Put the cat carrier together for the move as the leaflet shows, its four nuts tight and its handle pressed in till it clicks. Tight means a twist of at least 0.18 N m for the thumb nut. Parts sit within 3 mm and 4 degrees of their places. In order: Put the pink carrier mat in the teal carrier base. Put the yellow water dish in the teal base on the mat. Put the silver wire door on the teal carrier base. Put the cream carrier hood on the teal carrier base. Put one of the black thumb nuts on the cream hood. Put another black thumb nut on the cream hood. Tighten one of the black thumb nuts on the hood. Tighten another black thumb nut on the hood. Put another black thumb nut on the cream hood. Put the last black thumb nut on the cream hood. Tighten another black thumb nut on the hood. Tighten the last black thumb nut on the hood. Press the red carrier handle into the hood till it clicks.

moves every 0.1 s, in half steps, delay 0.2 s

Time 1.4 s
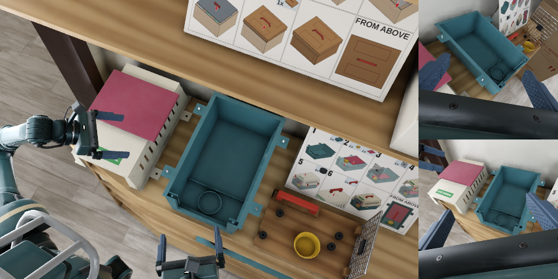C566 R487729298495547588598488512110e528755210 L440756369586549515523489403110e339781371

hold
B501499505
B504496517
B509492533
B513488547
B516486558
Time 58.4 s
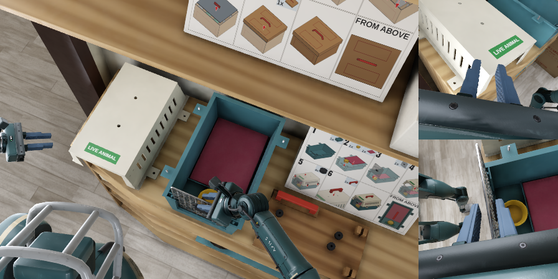C566 R493789333442576528541498591024e555731252 L372797383584547526530500405024e330815309

R504492497 L529502528501516512500
R505482498499500502500 L549504549502526519500
R507474499 L567506567501536525500e494438611
R507470499 L573508574502540528500e512430624
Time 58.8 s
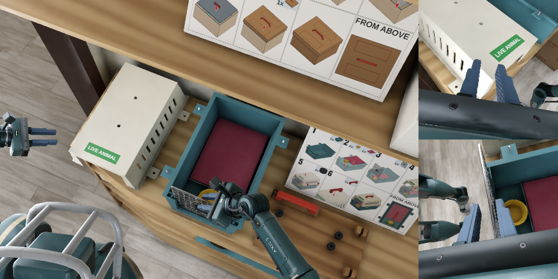C566 R494787333441576528541499591024e555731251 L379797389583554517519502402024e327810318

R505470498 L567508571504538529500e533436617
R505472498 L563508567505534527500e558446609
R505470498 L564506570505536527500e581446607
R505470498 L567506571502538528500e601438602
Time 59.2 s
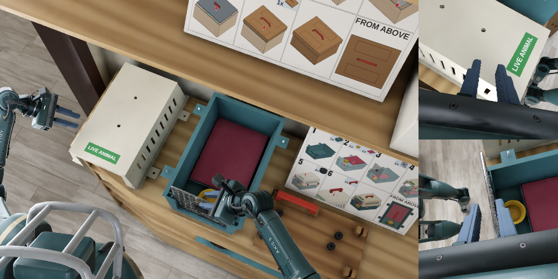C566 R495780332441576528541499591024e555730249 L393800405571570495489504401024e334796344

R505472498 L565504568503536526500e603428589
R505476498 L556502554503530521500e583424566
R503484499 L537502538503520517500e557438542
L517500520e525470517
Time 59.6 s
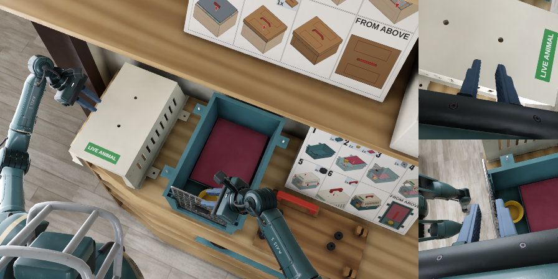C566 R496774332441576527541499591024e555729247 L406801419554582479463500407024e355781363

L506500505502502501500
hold
hold
R501500498
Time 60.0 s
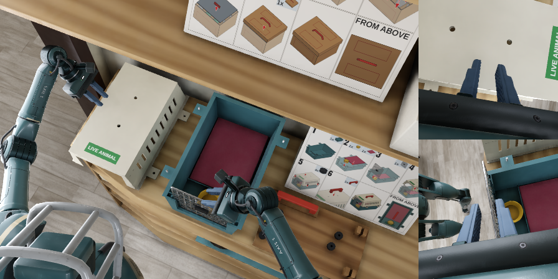C566 R496773332441576527541499591024e554729247 L408801421550584478459500409024e358777366

hold
hold
Le491492500
Le482482500
Le479476501
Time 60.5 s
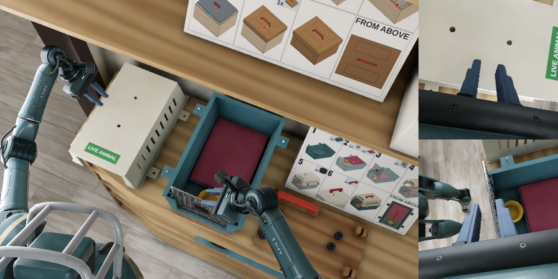C566 R496773332441576527541499591024e554729247 L408801421550584478459500409024e357776366

Le479474501
Le483474503
Le486476502
Le485476499
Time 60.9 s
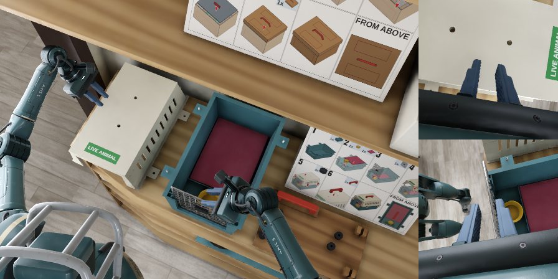C566 R496773332441576527541499591024e554729247 L408801421550584478459500409024e353771366

L501498498
hold
hold
hold
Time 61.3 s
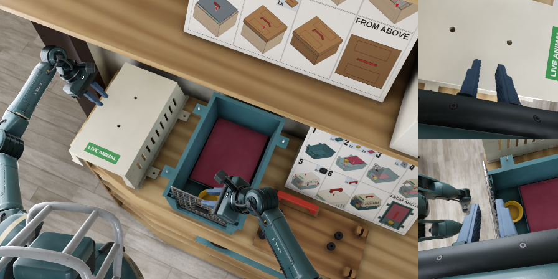C566 R496773332441576527541499591024e555729247 L408801421550584478459500409024e351768366

hold
R504500502
R508498502500504500500
R515496501500506500500
R523494503502508501500
R531494504502512501500e499500479
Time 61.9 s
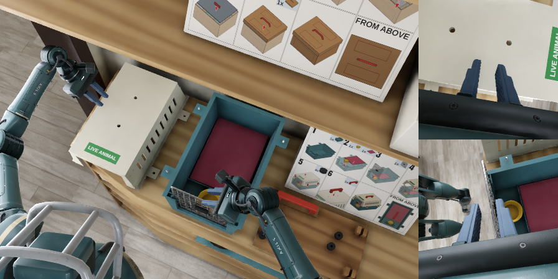C566 R498773332441576529543499590024e555729246 L408801421550584478459500409024e351768366

R538494503501514503500e499502475
R544492502503516504500e499506470
R548492502504518506500e499510466
R554490500504520506500e499514466 L500500500
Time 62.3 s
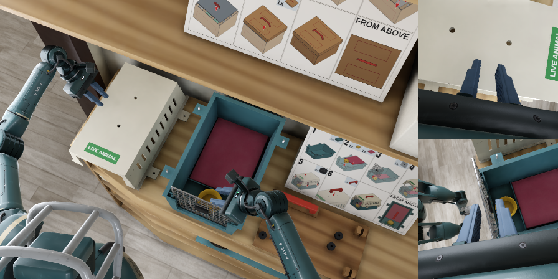C566 R505771332443574535551499586024e555730240 L408801421550584478459500409024e351768366

R558490500503522508500e500518460
R559492498504522509500e499522462
R560494496505522512500e499528462
R559496494505522513500e499532466
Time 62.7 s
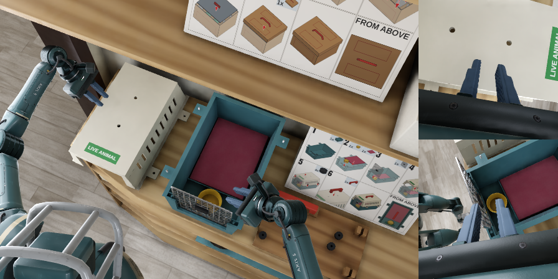C566 R517769332444570546563500577024e555734232 L408801421550584478459500409024e351768366

R559500494504522515500e499538466
R556504494505522518500e499542470
R553506497505520521500e500552473
R545510500507518521500e501556485
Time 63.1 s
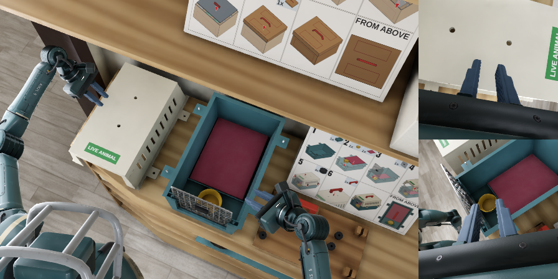C566 R530769331445561557575505566024e554743224 L408801421550584478459500409024e351768366

R538518505506514523500e501556489
R528520512505512525500e502560501 Le500498500
R519526516505510525500e502566510
R507526526505506525500e503566521
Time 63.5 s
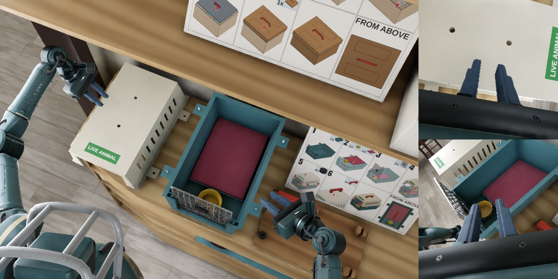C566 R539772331443548566580516557024e555756222 L408801421550584478459500409024e351768366

R496532536503502526500e504564533
R482528545504496524500e504560547
R470528552503492521500e502556555
R455526558502490519500e502544563
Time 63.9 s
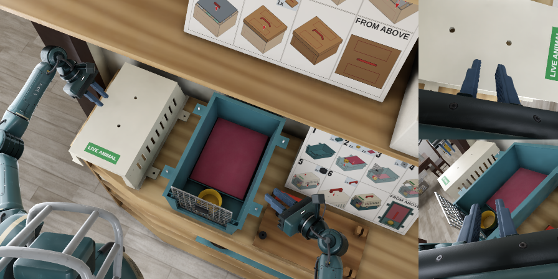C566 R539778338436534569577530556024e555770229 L408801421550584478459500409024e351768366

R442522563501486516500e502534572
R434516565501484512500e499526578
R424514567499482506500e498518586
R416512565496480503500e495506591
